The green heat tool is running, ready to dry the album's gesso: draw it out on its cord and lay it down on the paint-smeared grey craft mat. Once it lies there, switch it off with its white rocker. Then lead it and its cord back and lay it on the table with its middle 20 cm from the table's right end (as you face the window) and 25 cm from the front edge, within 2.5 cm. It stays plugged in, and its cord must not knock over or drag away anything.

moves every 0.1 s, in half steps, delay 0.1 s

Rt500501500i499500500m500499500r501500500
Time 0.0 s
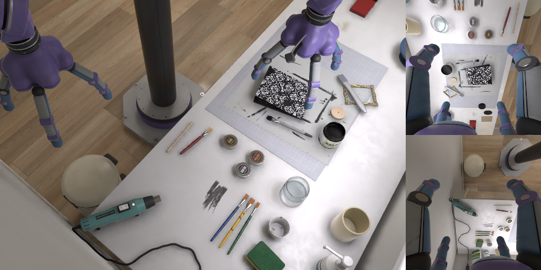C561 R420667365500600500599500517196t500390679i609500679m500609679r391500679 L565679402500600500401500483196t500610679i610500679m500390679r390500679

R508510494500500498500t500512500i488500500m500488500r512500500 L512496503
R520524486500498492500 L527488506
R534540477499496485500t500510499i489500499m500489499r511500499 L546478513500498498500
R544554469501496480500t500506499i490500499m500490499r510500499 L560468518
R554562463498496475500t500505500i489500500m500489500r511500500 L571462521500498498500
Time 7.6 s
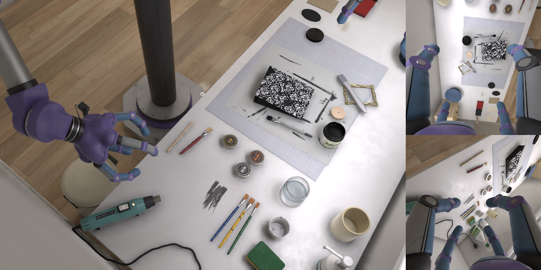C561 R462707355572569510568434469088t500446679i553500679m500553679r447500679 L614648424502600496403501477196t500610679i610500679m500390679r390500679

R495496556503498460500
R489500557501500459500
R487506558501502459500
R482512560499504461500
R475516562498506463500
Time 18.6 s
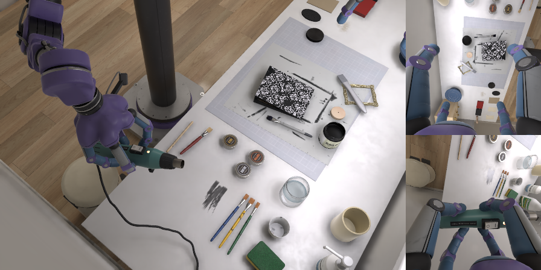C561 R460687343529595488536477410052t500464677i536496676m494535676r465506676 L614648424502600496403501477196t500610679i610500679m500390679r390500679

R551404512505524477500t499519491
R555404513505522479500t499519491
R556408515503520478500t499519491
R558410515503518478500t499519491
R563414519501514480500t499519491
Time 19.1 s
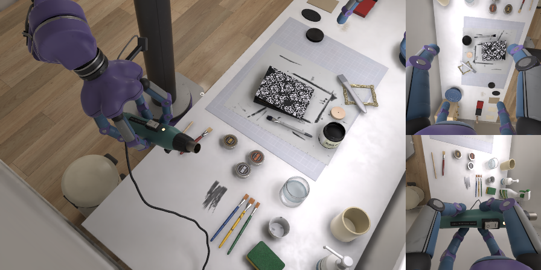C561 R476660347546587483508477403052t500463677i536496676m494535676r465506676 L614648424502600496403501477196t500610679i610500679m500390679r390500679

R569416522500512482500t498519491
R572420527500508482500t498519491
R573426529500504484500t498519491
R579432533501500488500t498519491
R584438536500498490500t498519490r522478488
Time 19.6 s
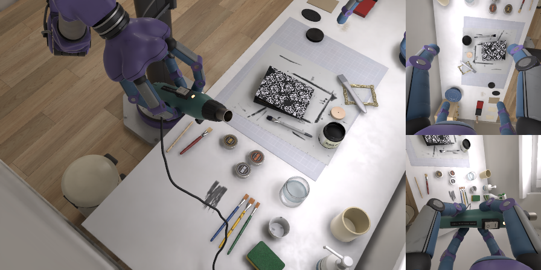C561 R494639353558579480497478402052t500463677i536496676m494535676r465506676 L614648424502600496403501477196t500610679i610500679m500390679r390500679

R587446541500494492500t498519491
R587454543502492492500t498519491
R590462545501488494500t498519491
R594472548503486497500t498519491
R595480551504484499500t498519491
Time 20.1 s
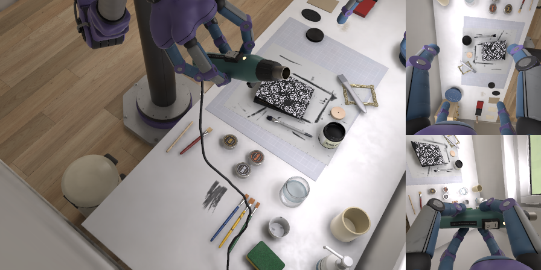C561 R518627364563576486503480402052t500464677i536496676m494535676r465506676 L614648424502600497403501477196t500610679i610500679m500390679r390500679

R595490553506482501500t498519490
R595502553507480504500t498519490
R593512550507478506500t498519490
R589528549511478507500t498519491
R585540548513480507500t498519491
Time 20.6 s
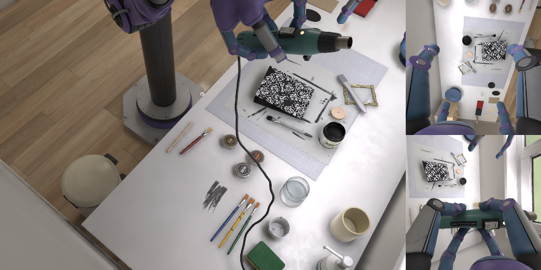C561 R541627377562578501519486403052t500464677i536496676m494535676r465506676 L614648424502600497403501477196t500610679i610500679m500390679r390500679

R578556543514482509500t498519491
R572566537516484512500t498519491
R563580531516486512500t498519491
R553588527516490512500t498519491
R544596524515492514500t498519491
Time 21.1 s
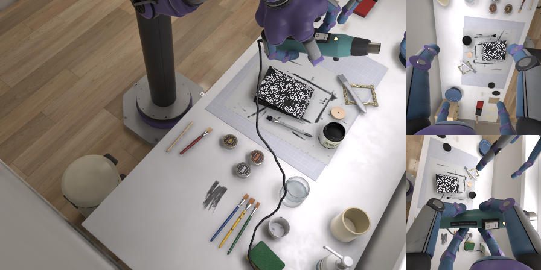C561 R562645390551583523536504407052t500464677i536496676m494535676r465506676 L614648424502600496403501477196t500610679i610500679m500390679r390500679

R536600521513496515500t498519490
R529602517511498515500t498519491
R522606513509502514500t498519491
R512608511507504516500t498519491
R506608512502506517500t498519491
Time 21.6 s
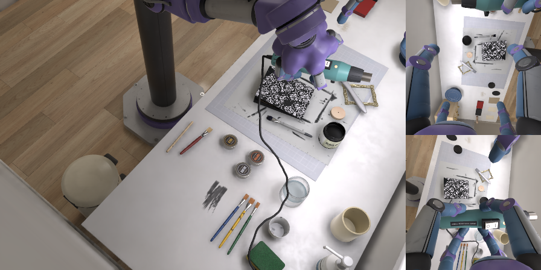C561 R570672396537586534537520409052t500464677i536496676m494535676r465506676 L614648424502600496403501477196t500610679i610500679m500390679r390500679

R500608510498508518500t498519491
R496608509494510519500t498519491
R491608510490510518500t498519491
R487606511488510518500t498519491
R483606510486510517500t498519491
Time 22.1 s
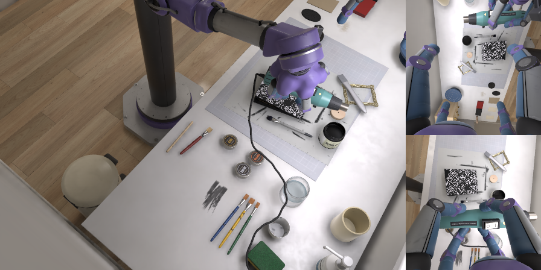C561 R568701399524593529527522406052t500464677i536496676m494535676r465506676 L614648424502600496403501477196t500610679i610500679m500390679r390500679

R483604512486510517500t498519491
R485602513486508517500t498519491
R489596514486506515500t498519491
R493586515488506509500t498519491
R493576513490504508500t498519491
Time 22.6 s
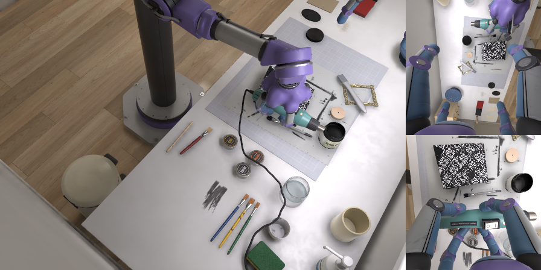C561 R564728402511598516518514403052t500464677i536496676m494535676r465506676 L614648424502600496403501477196t500610679i610500679m500390679r390500679

R495564511492502506500t498519491
R498550510493502503500t498519491
R499530506496502501500t498519491
R500510502t498519491
Rt498519491
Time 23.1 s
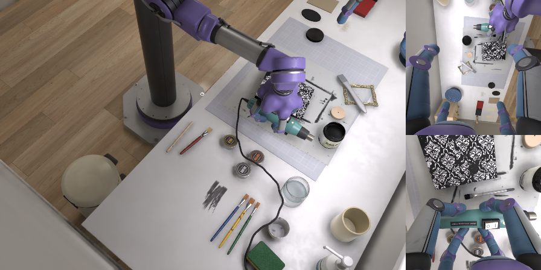C561 R563742404508599511515510402052t500464677i536496676m494535676r465506676 L614648424502600496403501477196t500610679i610500679m500390679r390500679

Rt498519491
Rt498519491
R501508502t498519491
R503528507498498500500t498519491
R503544513496498499500t498519491
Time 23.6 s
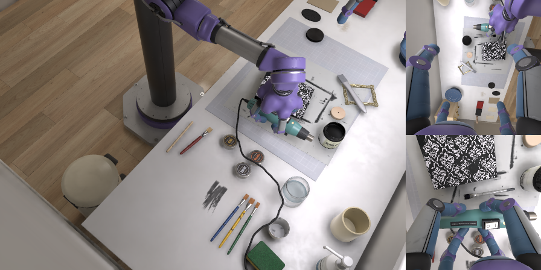C561 R563742404508599511515509402052t500464677i536496676m494535676r465506676 L614648424502600496403501477196t500610679i610500679m500390679r390500679

R503550515496498499500t498519491
R504542511t498519491
R504534507t498519490
R503524505t498519490
R501514502t498519491
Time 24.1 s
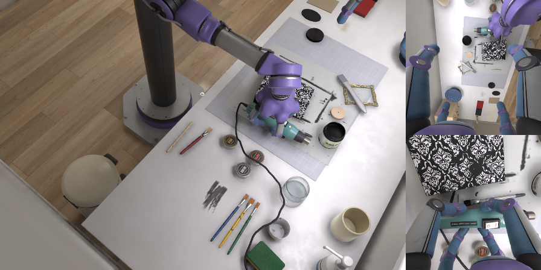C561 R564753407507599509516508402052t500464677i537496677m494535676r465507675 L614648424502600496403501477196t500610679i610500679m500390679r390500679

Rt498519491m522478488
Rt498519491
Rt498519491
Rt498519491
Rt498519491
Rt498515493i478514489m517481491r519483492
Rt499506498i492504497m504493498r507496498
Rt500499500i501500500m500501500r499500500
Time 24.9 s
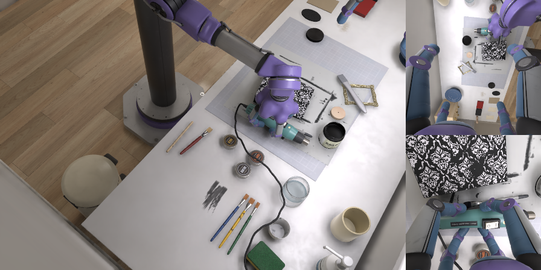C561 R564755408507599509516508402052t500464676i537496677m494535676r465507675 L614648424502600496403501477196t500610679i610500679m500390679r390500679

Rt500497500i503500500m500503500r497499500
Rt500495500i505501500m501504500r496498500
Rt500489501i512503501m504512501r489496502
Rt500489502i513505502m506513502r486495503
Ri508503501m505509501r487493502
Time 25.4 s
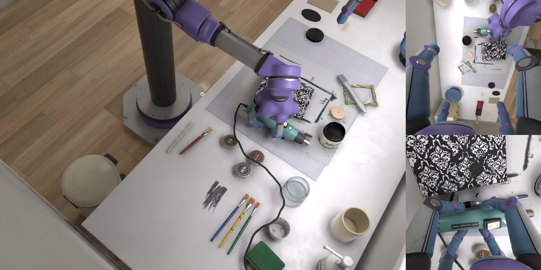C561 R564755408508599509517507402071t500454677i545497678m495544677r457505677 L614648424502600496403501477196t500610679i610500679m500390679r390500679

Ri503502501m503504501r495496501
R500484498
R499466498501500502500
R495448495503500505500m501500500
R492442492503502505500
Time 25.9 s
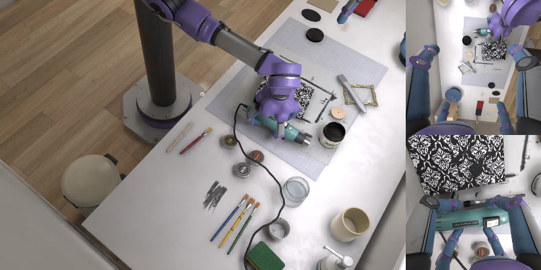C561 R564752407508599509517508402082t500449679i551500679m499551679r449501678 L614648424502600496403501477196t500610679i610500679m500390679r390500679

R484446488503506507500
R478458487504508509500
R477472484504508511500
R479484485506506512500
R482498488504506509500
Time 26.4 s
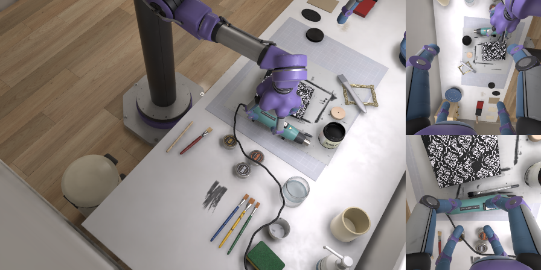C561 R559740404501599512511511401082t500449679i551500679m500551679r449501678 L614648424502600496403501477196t500610679i610500679m500390679r390500679

R486508491503504507500
R493510496
R499504498
hold
hold
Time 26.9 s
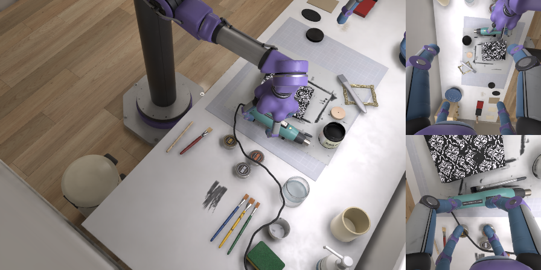C561 R557740403497599513508513401082t500449679i551500679m500551679r449501678 L614648424502600496403501477196t500610679i610500679m500390679r390500679

hold
hold
hold
R501502502
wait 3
R502502499502502500500
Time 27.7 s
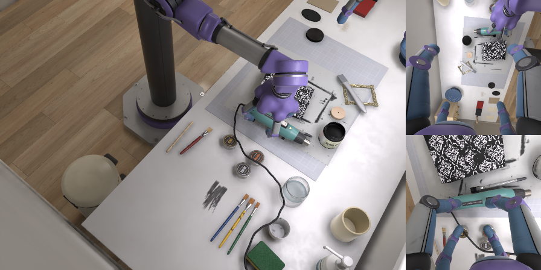C561 R557741403498599513508513401082t500449679i551500679m500551679r449501678 L614648424502600496403501477196t500610679i610500679m500390679r390500679

R505504495
R506506493500500500500
R503508497
R500510500
R500510500
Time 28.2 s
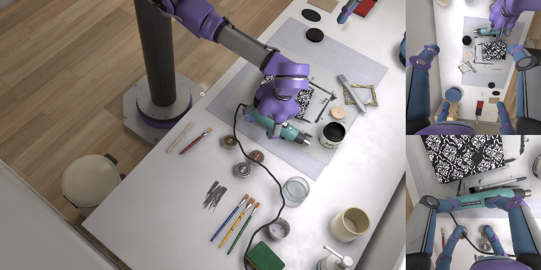C561 R558742402497599514508514401082t500449679i551500679m500551679r449501678 L614648424502600496403501477196t500610679i610500679m500390679r390500679

R500510500
R500510498
R500512498
R498514500
R498516501i503503501
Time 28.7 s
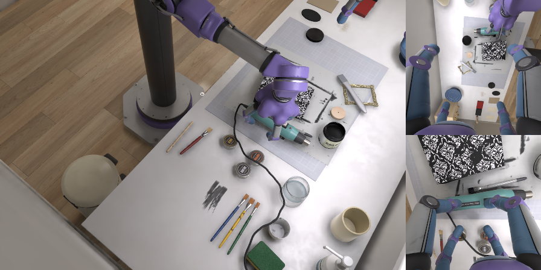C561 R559744402498599514508514401082t500449679i548497678m500551679r449501678 L614648424502600496403501477196t500610679i610500679m500390679r390500679

R500500500500500500500
R496498501i505505502
Ri506504502
hold
Ri504503502
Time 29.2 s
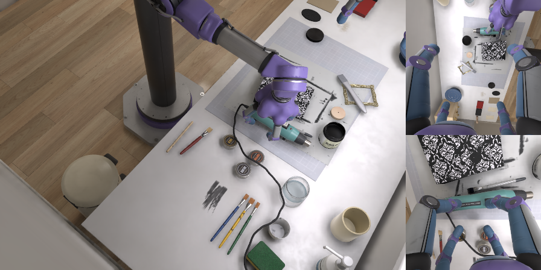C561 R559744402499599514508514401082t500449679i550500678m500551679r449501678 L614648424502600496403501477196t500610679i610500679m500390679r390500679

hold
Ri504502502
R498498501499500504500
R498490501
R498482501i503501501
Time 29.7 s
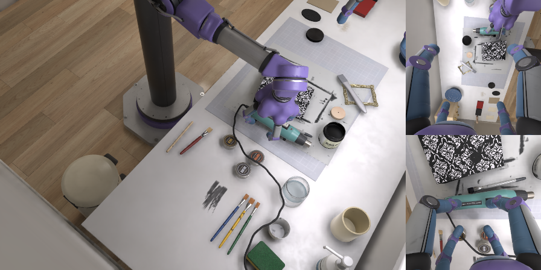C561 R558743402498599514508514401082t500449679i552502680m500551679r449501678 L614648424502600496403501477196t500610679i610500679m500390679r390500679

R498476501i499499499
R498480501i497498498
Ri497498499
hold
hold
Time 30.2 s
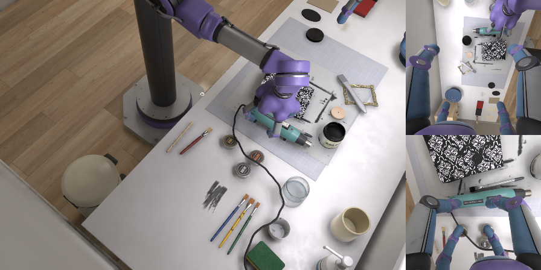C561 R558740402497599513508514401082t500449679i551500679m500551679r449501678 L614648424502600496403501477196t500610679i610500679m500390679r390500679

R502500511503496495500
R499502520505492489500
R496508528505488487500
R498512528506488485500
R499518524507488487500
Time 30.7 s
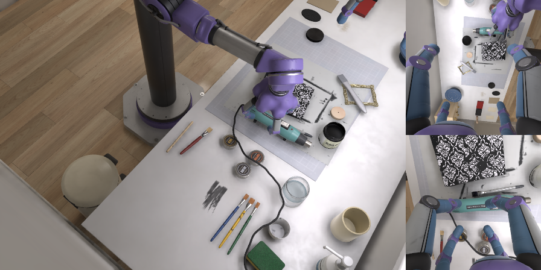C561 R558740406504599516515516402082t500449679i551500679m500551679r449501678 L614648424502600496403501477196t500610679i610500679m500390679r390500679

R497526520506492491500
R499538512503496497500
R502548509
R503546505
R501536502
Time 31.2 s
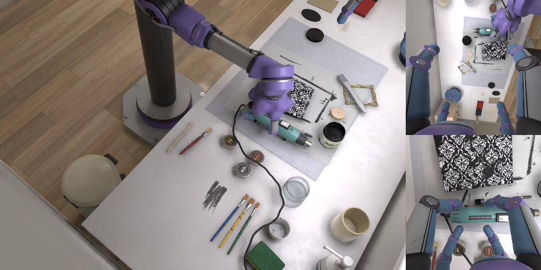C561 R558751411508598520521518404082t500449679i551500679m500551679r449501678 L614648424502600496403501477196t500610679i610500679m500390679r390500679

R502520500
hold
hold
Rt500505500i494500500m500495500r505499500
R500500502t500511500i488500500m500489500r511499500
